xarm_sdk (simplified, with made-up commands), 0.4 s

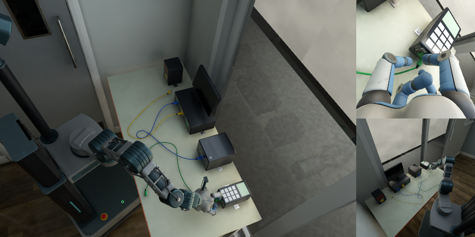R 364 -641 843, 57 -24 -78, -39 -92 0, 28, tips 0 -24 156, 34 0 157, 0 24 154, 24 0 98. Base. Camera -66 -757 2124, 41 38 -83, 74 -67 5
arm.set_servo_cartesian([364.5, -640.6, 843.3, 179.8, -38.3, -22.8])
arm.set_gripper_position(150)
arm.move_thumb(0.0, -23.8, 155.5)
arm.move_index(34.1, 0.0, 156.8)
arm.move_middle(0.0, 23.6, 154.4)
arm.move_ring(23.6, 0.0, 98.2)
base.move(0.0, 0.0, 0.0)

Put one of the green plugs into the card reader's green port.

arm.set_servo_cartesian([366.2, -639.5, 843.2, 179.8, -38.3, -22.8])
arm.set_gripper_position(118)
arm.move_thumb(0.0, -21.2, 157.3)
arm.move_index(28.2, 0.0, 158.3)
arm.move_middle(0.0, 20.3, 156.4)
arm.move_ring(23.5, 0.0, 98.0)
